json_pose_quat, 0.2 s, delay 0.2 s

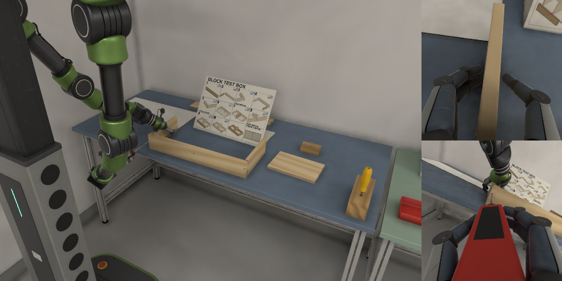R 369 72 51, 100 1 -4, 3 -86 50, 35, tips 0 -26 145, 12 25 146, -12 26 146. L 688 76 31, 66 6 -75, 6 -100 -3, 34, tips 0 26 145, 12 -25 147, -12 -25 147. Base. Camera -574 -933 905, 75 44 -50, 50 -87 -1
{"right": {"position": [0.369, 0.072, 0.051], "rotation": [0.178, 0.694, 0.192, 0.671], "gripper": 0.035, "thumb": [0.000, -0.026, 0.145], "index": [0.012, 0.025, 0.146], "middle": [-0.012, 0.026, 0.146]}, "left": {"position": [0.688, 0.076, 0.031], "rotation": [0.024, -0.934, -0.024, -0.356], "gripper": 0.034, "thumb": [0.000, 0.026, 0.145], "index": [0.012, -0.025, 0.147], "middle": [-0.012, -0.025, 0.147]}, "base": [0.000, 0.000, 0.000]}

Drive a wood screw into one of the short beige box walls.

{"right": {"position": [0.371, 0.071, 0.052], "rotation": [0.180, 0.695, 0.195, 0.668], "gripper": 0.020, "thumb": [0.000, 0.012, 0.126], "index": [0.012, -0.009, 0.129], "middle": [-0.012, -0.009, 0.130]}, "left": {"position": [0.688, 0.077, 0.026], "rotation": [0.024, -0.934, -0.023, -0.355], "index": [0.012, -0.024, 0.147]}}
